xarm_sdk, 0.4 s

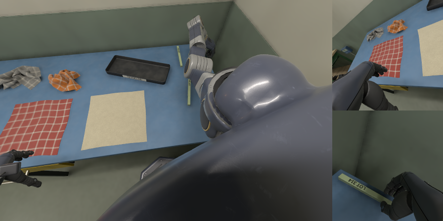R 477 -708 889, 11 -7 -99, -56 -83 0, 20, tips 16 32 122, 21 65 124, 4 69 124, -12 70 122, -28 72 109. L 383 278 999, 0 0 -100, -100 0 0, 96, tips 15 12 123, 21 -106 124, 4 -106 125, -13 -107 122, -28 -104 102. Base. Head -40 62. Camera 82 -42 1452, 36 -30 -88, -64 -77 0
right.set_servo_cartesian([476.9, -708.5, 889.4, -180.0, -7.7, -33.9])
right.set_gripper_position(181)
right.move_thumb(16.0, 31.8, 122.4)
right.move_index(20.6, 65.4, 124.1)
right.move_middle(4.4, 69.3, 124.5)
right.move_ring(-12.0, 69.7, 121.6)
right.move_little(-27.6, 72.0, 109.3)
left.set_servo_cartesian([383.3, 278.5, 999.3, 179.9, -0.1, -90.0])
left.set_gripper_position(850)
left.move_thumb(15.0, 12.0, 123.1)
left.move_index(21.1, -105.7, 124.2)
left.move_middle(4.0, -106.2, 125.3)
left.move_ring(-12.5, -106.9, 121.5)
left.move_little(-28.2, -104.4, 102.2)
base.move(0.0, 0.0, 0.0)
head.move(-40.0, 62.0)

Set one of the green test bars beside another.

right.set_servo_cartesian([476.6, -708.1, 877.4, -180.0, -7.7, -33.9])
right.set_gripper_position(261)
right.move_thumb(15.0, 24.4, 124.4)
right.move_index(20.6, 69.0, 125.2)
right.move_middle(4.4, 68.4, 124.8)
right.move_ring(-12.0, 70.1, 121.6)
right.move_little(-27.5, 72.0, 109.3)
left.set_servo_cartesian([383.4, 278.4, 999.2, 179.9, -0.1, -90.0])
base.move(-0.1, 0.1, 0.0)
